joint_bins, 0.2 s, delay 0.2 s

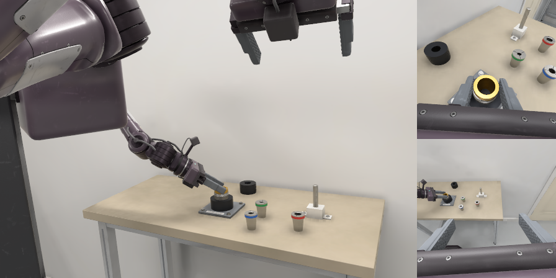R joints 111 143 -67 133 -79 46 -115, 268 -411 454, 70 44 -57, 55 -84 2, 110. L joints 61 54 -122 110 26 -32 -110, 475 113 75, 72 -38 -57, -47 -88 0, 42. Torso joints 877. Base. Camera -98 -751 434, 52 83 -19, 84 -54 -7

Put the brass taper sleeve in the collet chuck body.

122 129 119 131 142 121 131 162 127 128 128 127 130 129 127 131 128 128 128 128
